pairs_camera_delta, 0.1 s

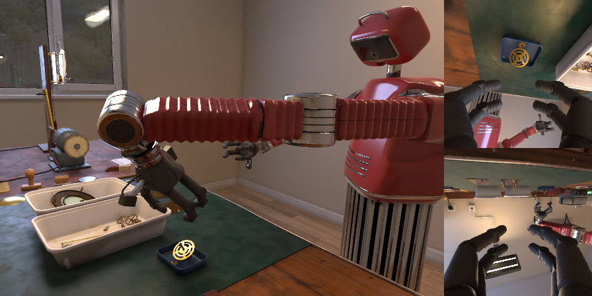R 36 16 1113, -60 14 -79, 80 14 -58, 37, tips 18 -26 147, 18 27 147, -18 26 147, -18 -26 146. L -84 126 625, 31 73 60, -81 -14 58, 50, tips 19 33 133, 18 -33 132, -18 -33 132, -18 33 132. Camera 375, 2 -98 -20

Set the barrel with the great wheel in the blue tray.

done
